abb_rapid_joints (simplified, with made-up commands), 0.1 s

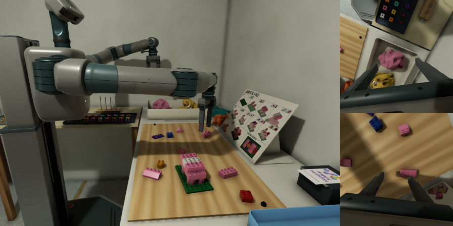R joints 87 16 -91 69 -91 88 -76, 720 -78 77, -2 0 -100, 78 63 -1, 82. L joints 122 67 -104 99 -76 103 -128, 539 481 290, 0 0 -100, -35 94 0, 128. Torso joints 637. Base. Camera 279 -931 429, 26 92 -28, 96 -27 2
T_ROB_R: MoveAbsJ [87.5,16.3,-90.8,69.0,-91.1,88.0,-76.1], v10, fine, tool0;
T_ROB_R: g_MoveTo 82.3;
T_ROB_L: MoveAbsJ [121.8,67.4,-104.2,98.8,-75.7,102.9,-127.9], v10, fine, tool0;
T_ROB_L: g_MoveTo 128.0;
Set_torso [636.8];
Set_base [0.0,0.0,0.0];

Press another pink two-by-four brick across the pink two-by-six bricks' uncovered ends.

T_ROB_R: MoveAbsJ [86.9,9.6,-91.2,58.9,-92.1,87.0,-84.5], v500, fine, tool0;
T_ROB_L: MoveAbsJ [121.8,67.4,-104.2,98.8,-75.7,102.9,-127.8], v10, fine, tool0;
